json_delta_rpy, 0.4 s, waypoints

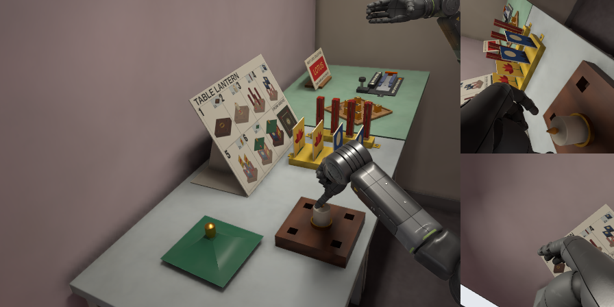R 442 -251 492, 16 99 3, 99 -17 3, 96, tips 15 -12 123, 21 106 124, 4 106 125, -13 107 122, -28 104 102. L 494 225 128, 48 -3 -88, 5 100 0, 38, tips 15 -10 124, 15 -83 125, 7 -44 74, -10 -40 66, -22 -39 59. Base. Camera 288 1020 725, 44 -75 -49, -88 -46 -9

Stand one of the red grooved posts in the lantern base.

{"left": {"position": {"x": 0.6, "y": 0.1, "z": 64.2}, "rotation": {"roll": 0.0, "pitch": 0.1, "yaw": 0.0}, "thumb": {"thumb_x": 0.0, "thumb_y": -0.1, "thumb_z": 0.0}, "index": {"index_x": -0.1, "index_y": 0.3, "index_z": 0.0}, "middle": {"middle_x": 0.0, "middle_y": 0.0, "middle_z": 0.1}, "ring": {"ring_x": -0.1, "ring_y": 0.0, "ring_z": -0.6}, "little": {"little_x": 0.2, "little_y": 0.0, "little_z": 0.0}}}
